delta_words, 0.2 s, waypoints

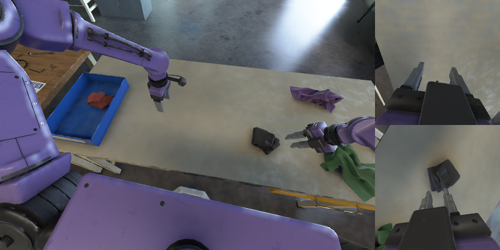R 429 542 234, -35 90 25, -54 -41 74, 30. L -106 506 404, -1 100 -1, 28 1 96, 66. Base. Head 12 60. Camera 1466, 0 87 50, 100 0 0

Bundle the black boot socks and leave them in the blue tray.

R right 8 up 15 near 2 tipnear 7 cw 10 tipright 3 L right 42 down 3 near 8 ccw 1 B500500500
